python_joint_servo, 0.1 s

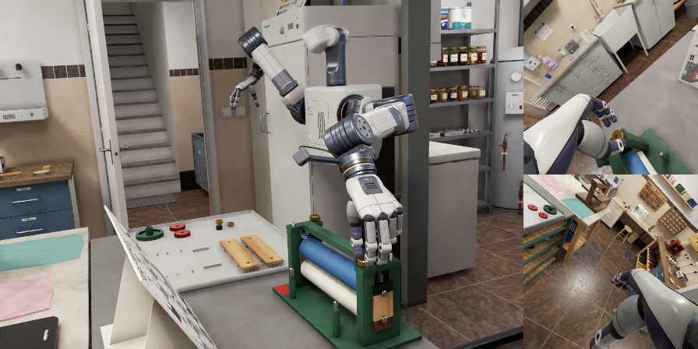R joints 148 15 74 104 68 95 57, 194 -597 379, 0 0 -100, 100 0 0, 96, tips 15 -12 123, 21 106 124, 4 106 125, -13 107 122, -28 104 102. L joints 104 70 -113 37 71 -64 56, 482 837 188, 1 0 -100, -13 -99 0, 30, tips 21 -23 125, 24 -68 126, 6 -68 125, -10 -40 66, -21 -39 60. Torso joints 747. Base. Camera 912 1490 501, -34 -92 -20, -93 36 -6
right.servo_j([2.582, 0.271, 1.286, 1.814, 1.185, 1.653, 0.989])
right.gripper.move(0.096)
right.move_thumb(0.015, -0.012, 0.123)
right.move_index(0.021, 0.106, 0.124)
right.move_middle(0.004, 0.106, 0.125)
right.move_ring(-0.013, 0.107, 0.122)
right.move_little(-0.028, 0.104, 0.102)
left.servo_j([1.811, 1.230, -1.965, 0.650, 1.236, -1.122, 0.972])
left.gripper.move(0.030)
left.move_thumb(0.021, -0.023, 0.125)
left.move_index(0.024, -0.068, 0.126)
left.move_middle(0.006, -0.068, 0.125)
left.move_ring(-0.010, -0.040, 0.066)
left.move_little(-0.021, -0.039, 0.060)
torso.move(0.747)
base.move(0.000, 0.000, 0.000)

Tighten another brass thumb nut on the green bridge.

right.servo_j([2.579, 0.267, 1.288, 1.816, 1.186, 1.652, 0.991])
left.servo_j([1.883, 1.350, -1.970, 0.873, 1.126, -1.191, 1.069])
left.gripper.move(0.028)
left.move_thumb(0.014, -0.025, 0.125)
left.move_index(0.023, -0.069, 0.126)
left.move_middle(0.006, -0.069, 0.125)
base.move(0.000, 0.000, 0.002)
